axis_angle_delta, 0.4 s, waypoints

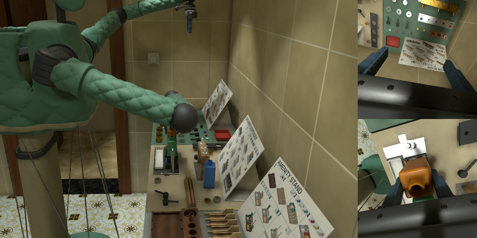R 552 189 140, 0 13 -99, 100 0 0, 52. L 673 619 664, 0 0 -100, 0 100 0, 110. Base. Camera 516 -1446 835, 4 93 -35, 100 -4 1

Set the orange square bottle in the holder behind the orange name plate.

right position: 0.0 0.0 -2.8; rotation: -0.20 -0.92 -0.33 0.4; gripper: 4.2
left position: 0.1 0.0 0.0
base: 0.0 0.0 0.0
